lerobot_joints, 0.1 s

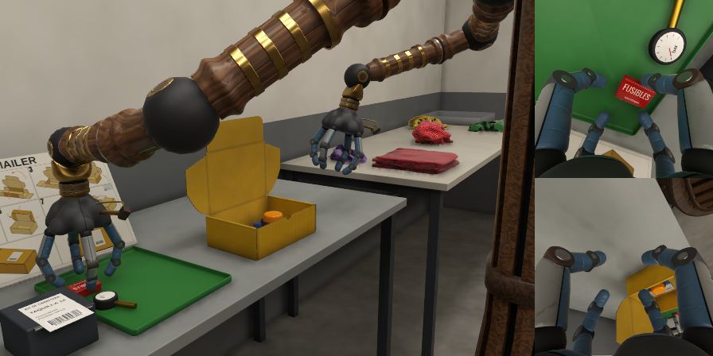R joints 77 80 -116 122 69 -57 -41, 542 -302 944, 17 26 -95, -5 97 26, 84, tips 0 -52 179, 52 0 179, 0 52 179, -52 0 179. L joints 56 56 -86 68 57 -81 -6, 723 467 818, -1 0 -100, -94 33 1, 82, tips 0 51 179, 50 0 179, 0 -51 179, -51 0 179. Torso joints 458. Base. Camera -190 1010 1255, 58 -78 -23, -80 -60 -2
{"right_j1.pos": 76.8, "right_j2.pos": 79.8, "right_j3.pos": -115.7, "right_j4.pos": 122.5, "right_j5.pos": 69.0, "right_j6.pos": -56.6, "right_j7.pos": -41.2, "right_grip.pos": 43, "right_thumb_x.pos": 0.0, "right_thumb_y.pos": -51.7, "right_thumb_z.pos": 179.3, "right_index_x.pos": 51.6, "right_index_y.pos": 0.0, "right_index_z.pos": 178.8, "right_middle_x.pos": 0.1, "right_middle_y.pos": 51.5, "right_middle_z.pos": 178.9, "right_ring_x.pos": -51.6, "right_ring_y.pos": 0.0, "right_ring_z.pos": 178.9, "left_j1.pos": 56.4, "left_j2.pos": 56.0, "left_j3.pos": -86.1, "left_j4.pos": 68.4, "left_j5.pos": 56.8, "left_j6.pos": -81.3, "left_j7.pos": -6.1, "left_grip.pos": 42, "left_thumb_x.pos": 0.0, "left_thumb_y.pos": 50.5, "left_thumb_z.pos": 178.9, "left_index_x.pos": 50.3, "left_index_y.pos": -0.3, "left_index_z.pos": 179.2, "left_middle_x.pos": -0.3, "left_middle_y.pos": -50.7, "left_middle_z.pos": 178.9, "left_ring_x.pos": -50.6, "left_ring_y.pos": 0.0, "left_ring_z.pos": 178.7, "t1.pos": 457.6, "forward.pos": 0.0, "left.pos": 0.0, "turn_left.pos": 0.0}

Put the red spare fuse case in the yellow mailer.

{"right_j1.pos": 76.8, "right_j2.pos": 79.8, "right_j3.pos": -115.7, "right_j4.pos": 122.5, "right_j5.pos": 69.0, "right_j6.pos": -56.6, "right_j7.pos": -41.2, "right_grip.pos": 43, "right_thumb_x.pos": 0.0, "right_thumb_y.pos": -51.7, "right_thumb_z.pos": 179.4, "right_index_x.pos": 52.2, "right_index_y.pos": 0.1, "right_index_z.pos": 179.2, "right_middle_x.pos": 0.1, "right_middle_y.pos": 51.4, "right_middle_z.pos": 179.2, "right_ring_x.pos": -52.1, "right_ring_y.pos": 0.1, "right_ring_z.pos": 179.2, "left_j1.pos": 56.1, "left_j2.pos": 55.2, "left_j3.pos": -86.2, "left_j4.pos": 67.3, "left_j5.pos": 56.1, "left_j6.pos": -80.1, "left_j7.pos": -6.6, "left_grip.pos": 42, "left_thumb_x.pos": 0.0, "left_thumb_y.pos": 50.4, "left_thumb_z.pos": 178.9, "left_index_x.pos": 50.5, "left_index_y.pos": -0.3, "left_index_z.pos": 179.2, "left_middle_x.pos": -0.3, "left_middle_y.pos": -50.3, "left_middle_z.pos": 178.9, "left_ring_x.pos": -50.7, "left_ring_y.pos": 0.0, "left_ring_z.pos": 179.5, "t1.pos": 457.7, "forward.pos": -0.1, "left.pos": -0.1, "turn_left.pos": 0.0}
